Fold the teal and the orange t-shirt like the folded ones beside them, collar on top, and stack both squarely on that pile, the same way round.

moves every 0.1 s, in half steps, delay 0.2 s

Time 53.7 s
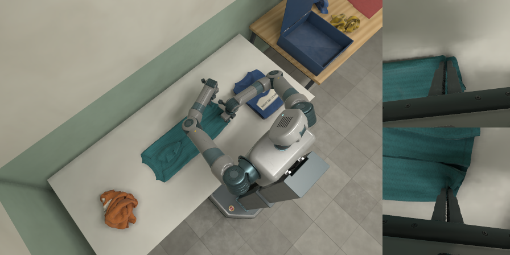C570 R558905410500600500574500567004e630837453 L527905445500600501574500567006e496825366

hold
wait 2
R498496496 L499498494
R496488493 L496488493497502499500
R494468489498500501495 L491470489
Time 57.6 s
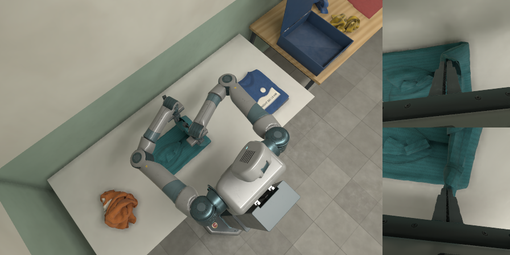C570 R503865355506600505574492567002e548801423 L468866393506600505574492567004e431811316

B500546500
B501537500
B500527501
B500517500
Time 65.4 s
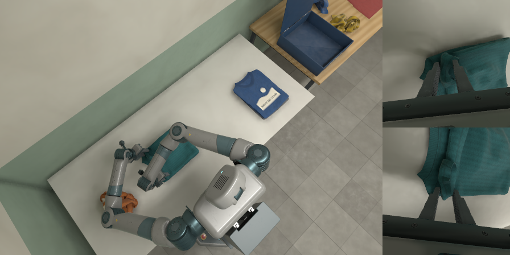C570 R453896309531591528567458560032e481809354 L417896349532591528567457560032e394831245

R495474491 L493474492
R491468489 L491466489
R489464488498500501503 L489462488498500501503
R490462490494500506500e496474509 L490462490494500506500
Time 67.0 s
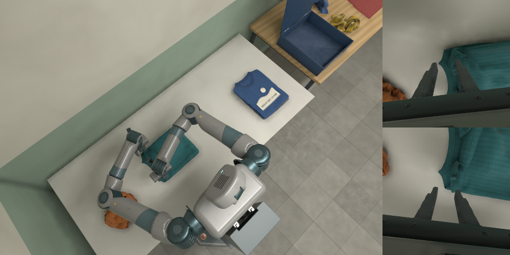C570 R448880305492599493574511567044e498805380 L412880345492599493574510567044e392815267

hold
R503498496498500501500
hold
hold
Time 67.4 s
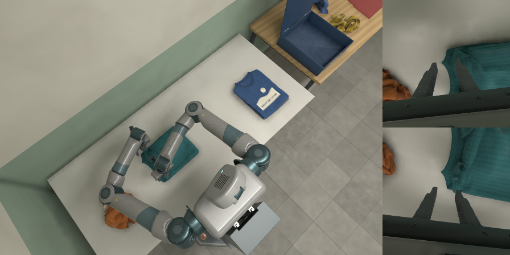C570 R448880305488599489573517566044e502807384 L412880345487598489573517566044e394814272

hold
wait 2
B500497500
B500489500
B500478500
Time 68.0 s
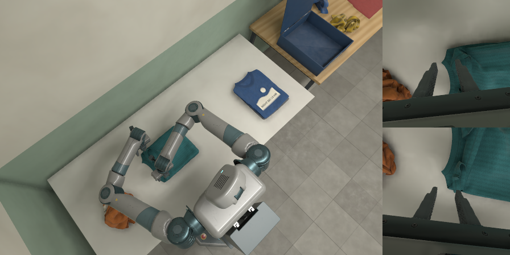C570 R448880305488599488573517566044e502807384 L412880345487598489573517566044e394814272

R507498505 B500466499
B500456498
B501448499
B501442499
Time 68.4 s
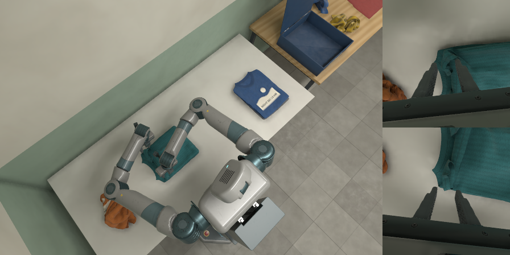C570 R456880313488599489574517566044e509807390 L420880353487599489573517566044e401814279

B500437499
B500435498
B500436498
B500438498
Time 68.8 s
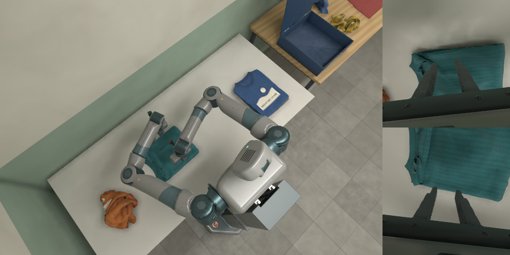C570 R476880331488599488574517565044e528807407 L440880371487598489573517566044e419814296

B500442498
B501448499
B501457499
B500466499
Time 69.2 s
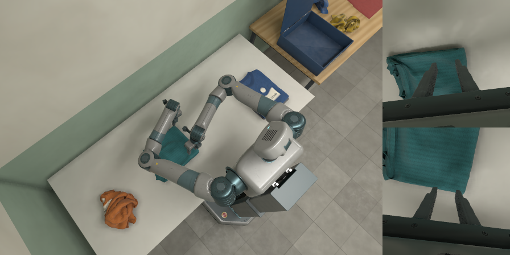C570 R495880348487599488574517565044e549807426 L459880388487598489574518565044e440814315

B500477499
B500489500
hold
hold
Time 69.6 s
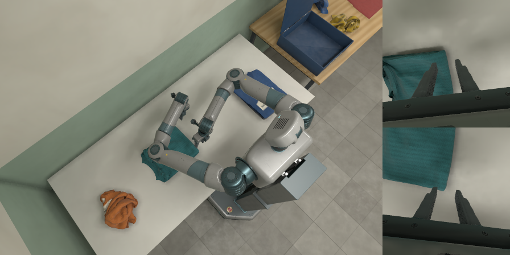C570 R507880359487598488574517565044e561807436 L471880399486598488574518565044e452814326

hold
hold
hold
R504510500 L502508499
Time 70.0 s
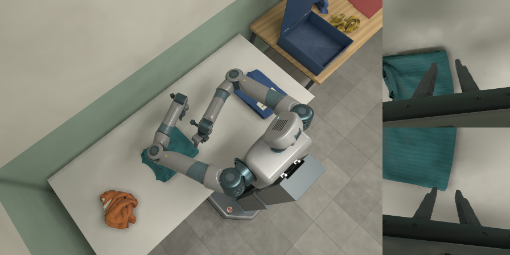C570 R506880358488599489574517565044e561807436 L470880399487599489574517565044e452814326

R500524496 L497524495
R496552489 L492552490
R492574486499498503500 L491574487498498501500
R491590484 L488590486
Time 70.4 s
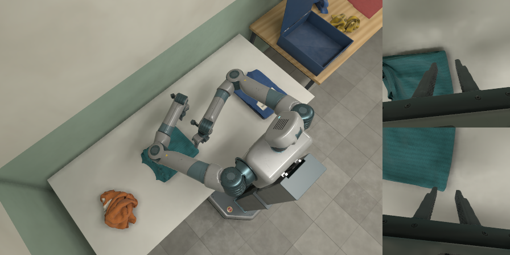C570 R507882358488599488574517565044e562808436 L471882399487598489574517565044e452815326

R493592483 L490594485
R495578487499498503500e505544479 L491578489
R497556490 L494556489
R500532496 L497530495
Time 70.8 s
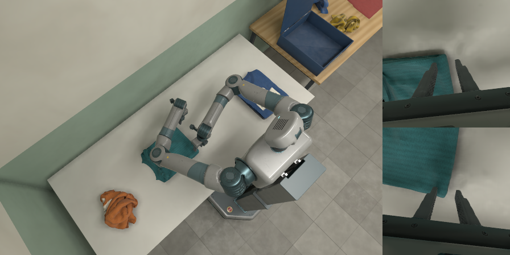C570 R505894356487598488574518565044e562817433 L469894397487598488573518566044e454821324

hold
hold
hold
hold
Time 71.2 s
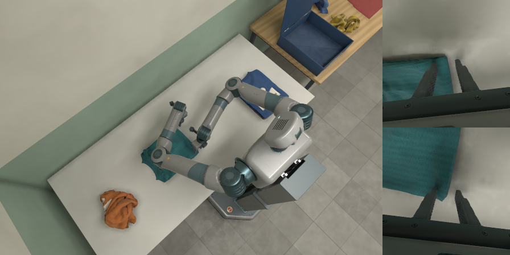C570 R504902355486598488573518566044e563821431 L468902396487598488573518566044e455825323

L502498499
hold
R502498499 L501498497
R501498497 L501498497
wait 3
L502498499
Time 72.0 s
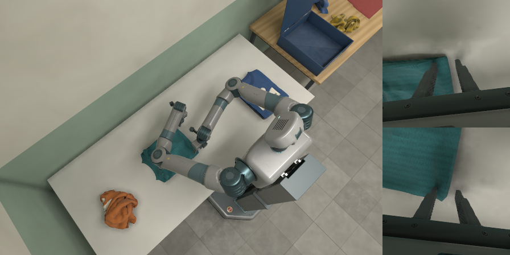C570 R504902355486598488573519566044e563821430 L467902396487598488573518565044e455825322

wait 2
R502502499 L502504499
R502508499 L502508499
R502508499 L502510499
R502508499 L502508499
L502506499
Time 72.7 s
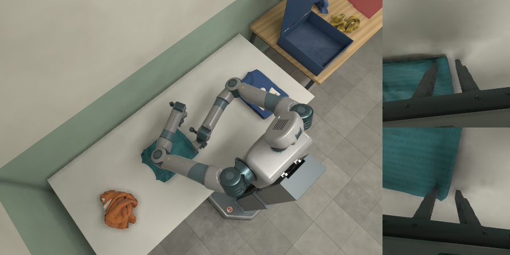C570 R504903355486598488573519566044e563821430 L467903395487598488573518566044e455825322

R502504499 L502506499
R502504499 L502506499
L501506497
L501506497
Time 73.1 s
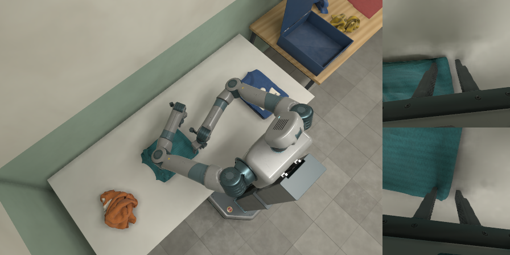C570 R504904355486598488573519566044e563822430 L467904395487598488573518566044e455826322

hold
hold
hold
hold
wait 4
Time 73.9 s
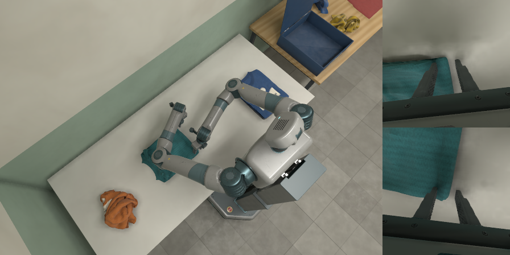C570 R504904354486598488573519566044e563822430 L467904395487598488573518566044e455826322

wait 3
R500502500502500499500 L502504499
R500502500502500499494 L501504497499498503494
R498502496498500501500 L498504496497498504500
R497502495497500504488 L497502495496498505494
R497502495494500506500 L495502491494500506500
R497500495495500507494 L496502493495500507494
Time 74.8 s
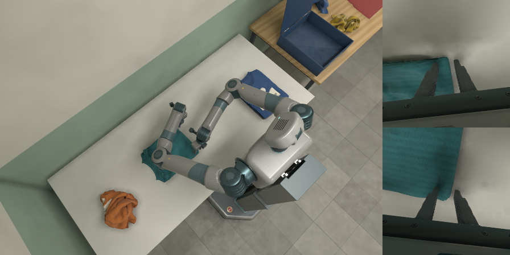C570 R504904354486598487573519566033e563822429 L467904395486598487573519566033e456826322

R495500496493500508500 L495502491493500508500
R495502496493500508493 L496502493493500508493
R497502495491500509500 L494502494491500509500
R497502495491500509494 L496502493490500510493
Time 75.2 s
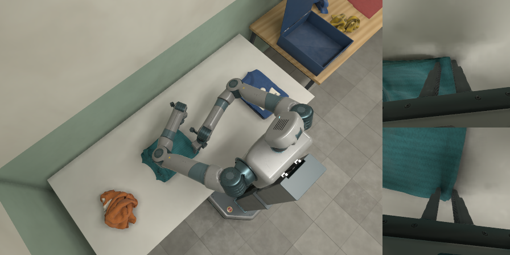C570 R503904353482597484572524565021e564824430 L466904394482597484572524565022e456826324

R496500493489500513500 L496502493489500513500
R494502494487500514494 L495502491487500514495
R494500494485500515500 L493502492486500517500
R497502495487500514493 L494502494487500514493
